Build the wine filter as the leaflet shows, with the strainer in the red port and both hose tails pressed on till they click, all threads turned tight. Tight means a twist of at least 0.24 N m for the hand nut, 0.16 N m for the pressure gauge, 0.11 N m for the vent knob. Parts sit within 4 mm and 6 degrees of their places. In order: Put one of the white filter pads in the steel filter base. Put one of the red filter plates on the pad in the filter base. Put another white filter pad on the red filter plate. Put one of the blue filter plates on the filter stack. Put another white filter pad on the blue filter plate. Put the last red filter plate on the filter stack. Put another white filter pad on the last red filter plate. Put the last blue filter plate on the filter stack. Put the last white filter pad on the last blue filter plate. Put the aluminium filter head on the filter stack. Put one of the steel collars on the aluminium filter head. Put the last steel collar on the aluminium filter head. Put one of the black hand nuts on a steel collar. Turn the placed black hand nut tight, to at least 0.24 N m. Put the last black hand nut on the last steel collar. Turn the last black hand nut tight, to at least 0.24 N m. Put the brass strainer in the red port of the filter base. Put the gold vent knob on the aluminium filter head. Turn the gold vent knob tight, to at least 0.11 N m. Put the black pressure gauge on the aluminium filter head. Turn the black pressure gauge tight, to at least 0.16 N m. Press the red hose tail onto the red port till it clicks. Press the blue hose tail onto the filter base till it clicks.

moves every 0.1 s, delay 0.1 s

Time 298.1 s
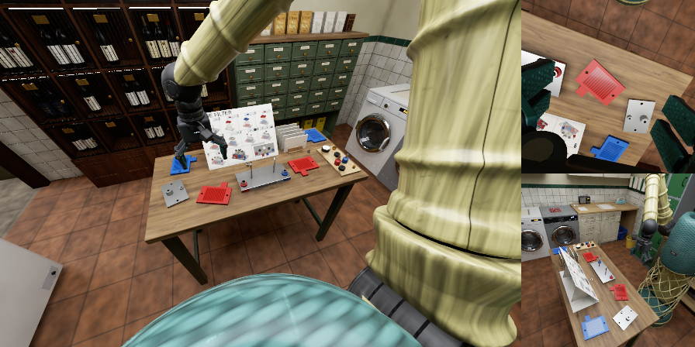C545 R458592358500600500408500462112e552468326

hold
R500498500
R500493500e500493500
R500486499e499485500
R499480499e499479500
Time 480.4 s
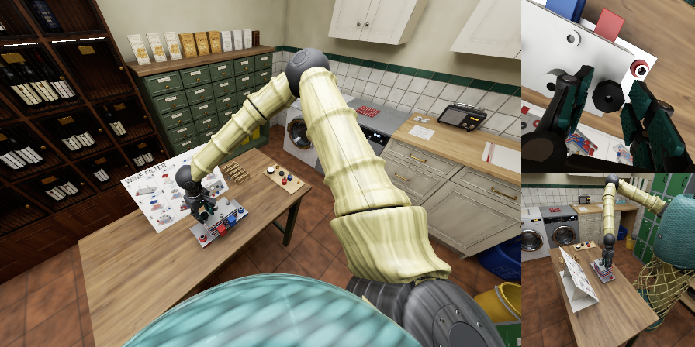C545 R441667354500600500446500416044e533535377

hold
R501500500500505500500e496493497
R501500500500523500500e490485493
R501500500500542499500
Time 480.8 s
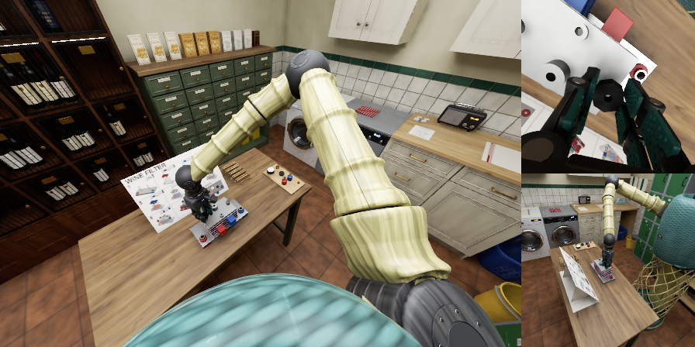C545 R441667354500600500452500412031e533535377

R501500500500552499490
R501500500500554499500
R501500500500554499500e486484491
R501500500500554499500
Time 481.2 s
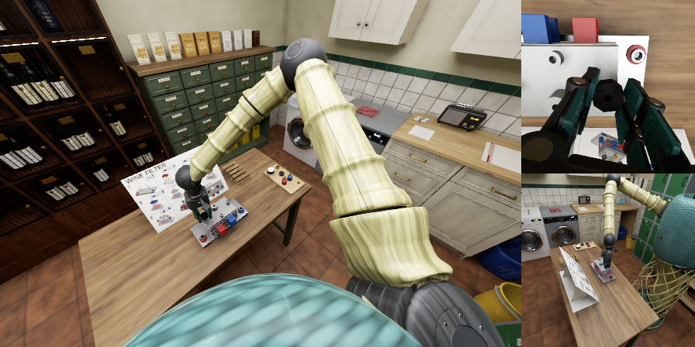C545 R441667354500600500407500463030e529529374

R501500500500554499500
R501500500500554499500
R501500500500554499500e481483486
R501500500500554499500
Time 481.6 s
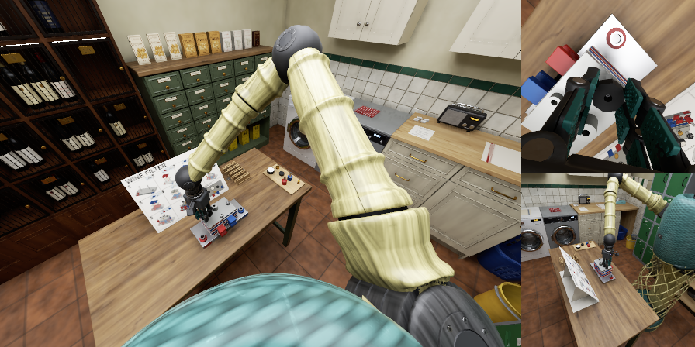C545 R441667354500600500409500541030e523523370

R501500499500555499500
R501500499500556499500e477481482
R501500499500557499500
R501501499499557499500e473481478
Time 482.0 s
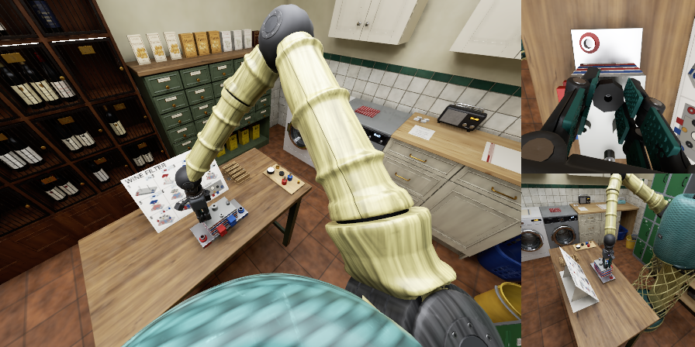C545 R441667354500600500467500594030e515515363

R501501499499557499500
R501501499499557499500
R501501499499557499500e472485474
R501501499499557499500
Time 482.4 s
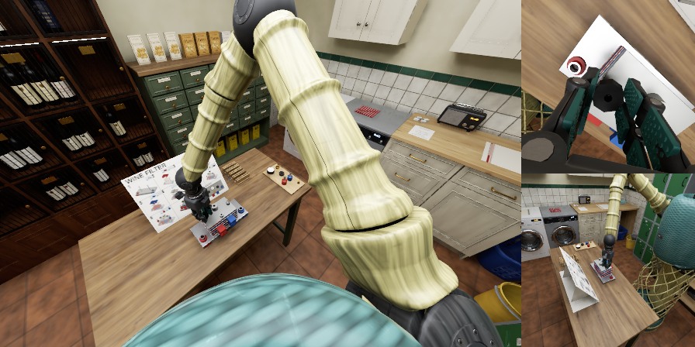C545 R441667354500600500548500588030e503507353

R501501499499557499500
R501501499500557499500
R501500499500544499500e477492478
R501500499500522499500
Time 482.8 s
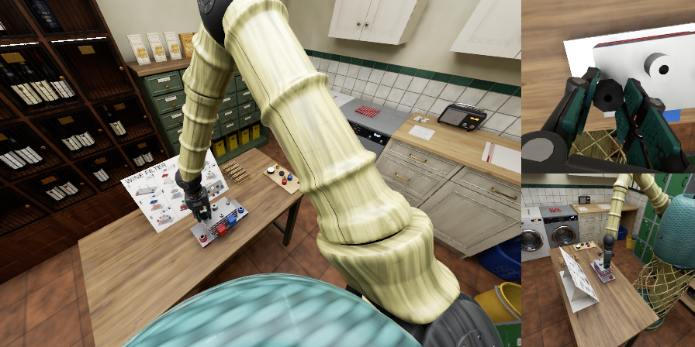C545 R441667354500600500597500523030e492501342

hold
hold
R501500499500500499513
hold
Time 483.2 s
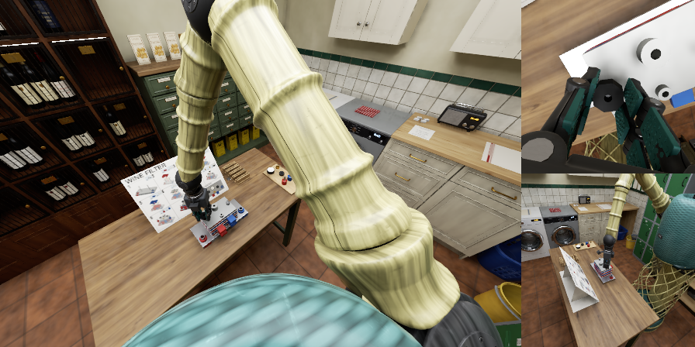C545 R441667354500600500600500504030e489500339

hold
hold
R500500500500496500500
R500500500500476500500
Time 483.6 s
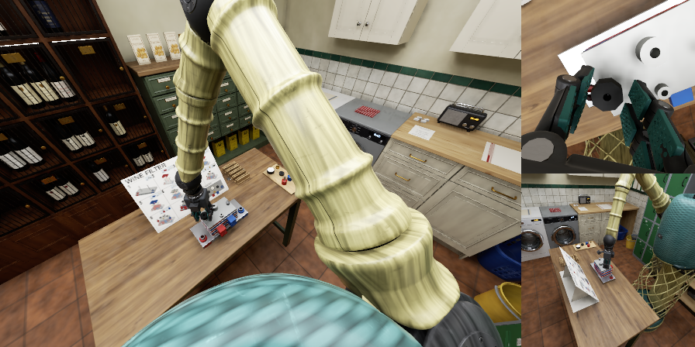C545 R442667354501600500600499504043e489500339

R500500500500454500500e522508522
R500500500499444500500e527512527
R500500500499442500500
R500500500500442500500
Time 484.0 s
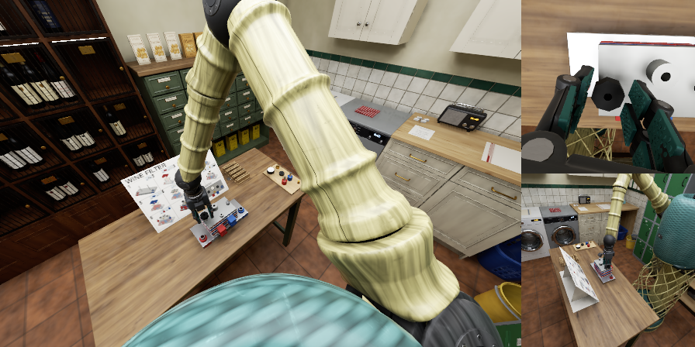C545 R441667354501600499582499557043e496503346

R500500500500441501500e530518528
R500500500500442501500
R500500500500442500500e527520524
R500501499500443500500
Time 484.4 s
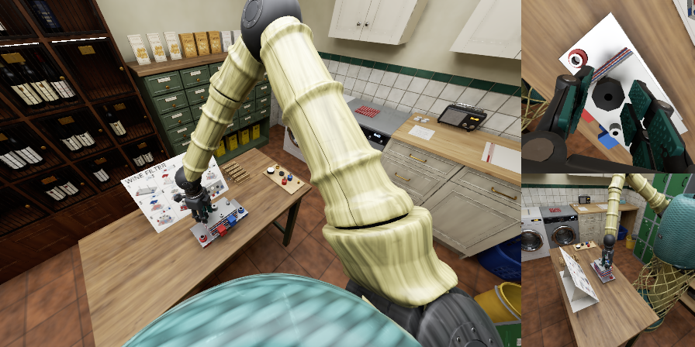C545 R441667354501600500509500600043e510511359

R500500500500444500500e523520519
R500500500500446500500
R500500499499447500500e517517514
R500500499499447500500
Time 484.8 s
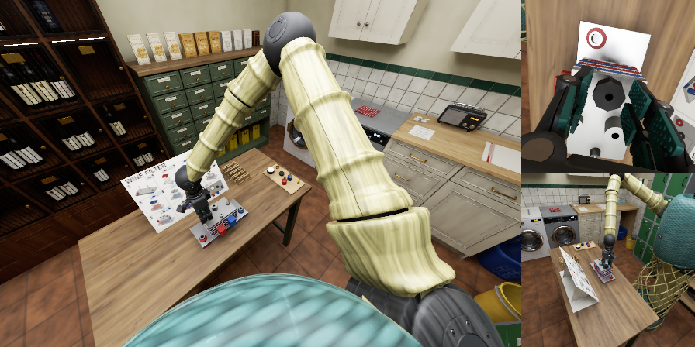C545 R441667354501600501432500574043e519519367

R500500500500447500500
R500500500500447500500
R500500499500446500500e511514508
R499500500500447500500
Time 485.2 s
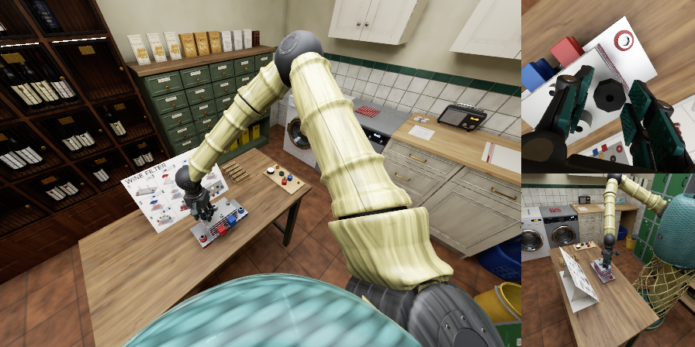C545 R442667354501600500400501503043e526527372

R499500499500447500500
R500500500500452500481e509510506
R501500500500471500500
hold
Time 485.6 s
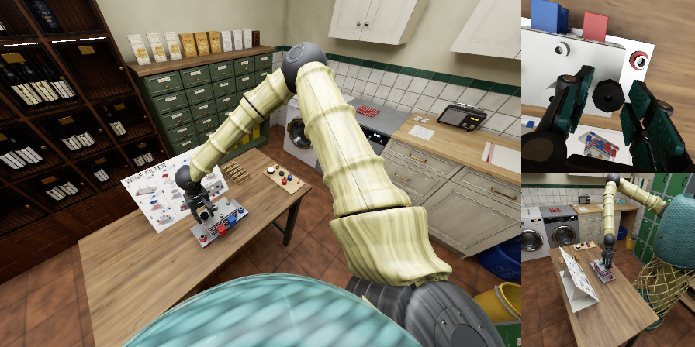C545 R442667354501600500426501433037e530532375

R500500500500499500500
R500500500500505500500e495493496
R501500500500525500500e488484491
R501500500500544500490
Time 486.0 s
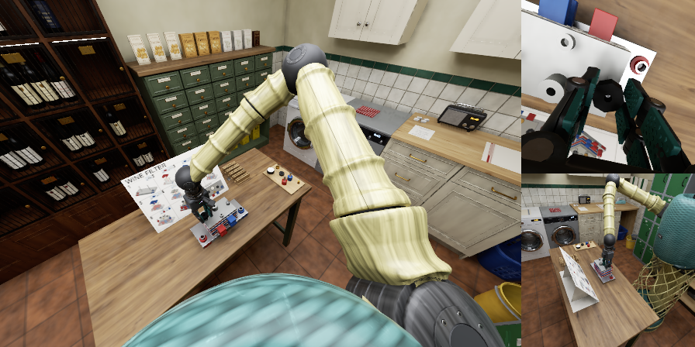C545 R441667354500600500430500428031e530532375

R501500500500553500500
R501500500500555499500e485484490
R501500500500554499500
R501501500500554499500
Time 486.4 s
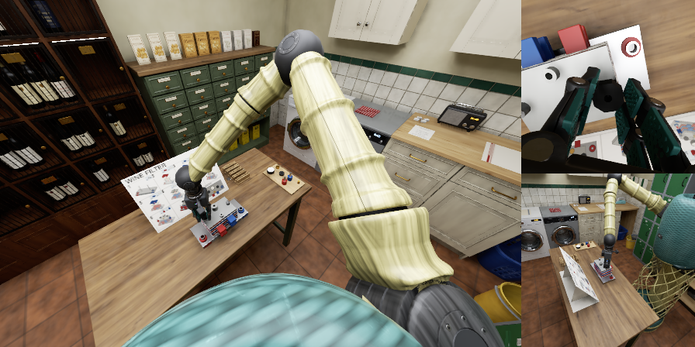C545 R441667354500600500400500491031e524525371

R501501500500556499500e481482485
R501501500500557499500
R501501500500557499500
R501501500500557499500e475479480
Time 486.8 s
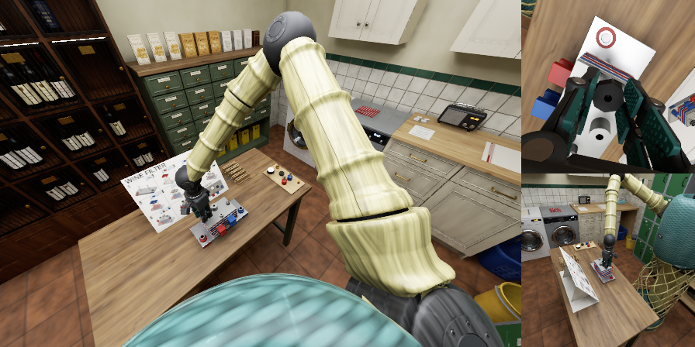C545 R441667354500600500425500566031e517517365

R502501500500557499500
R502501499500557498500e471480475
R502501499500558498500
R502501499500558499500e470483473
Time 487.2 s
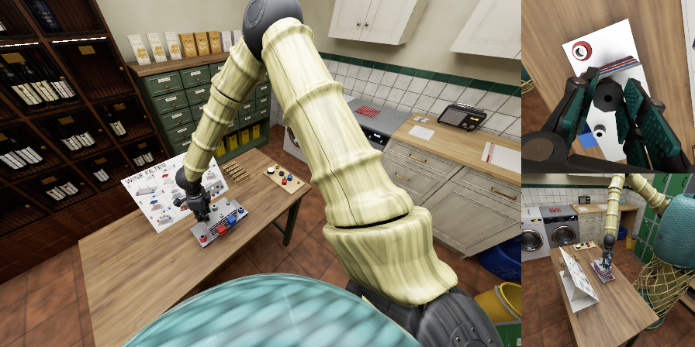C545 R441667354500600500498500600031e507509356

R502501499500557499500e470485473
R502501499500557499500
R502501499500558499500e470489471
R502501499500558499500
